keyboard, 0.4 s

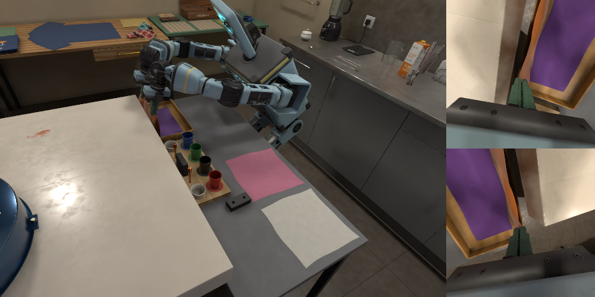R -352 675 1170, -23 96 -12, -84 -26 -47, 2. L -275 676 1026, -23 97 -13, 85 26 46, 2. Base. Camera 1604, 5 65 76, 100 -7 0

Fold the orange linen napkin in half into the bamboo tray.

R> d17 f17 w9 k2 j3 x2 L> d16 f17 w9 k2 j3 x2
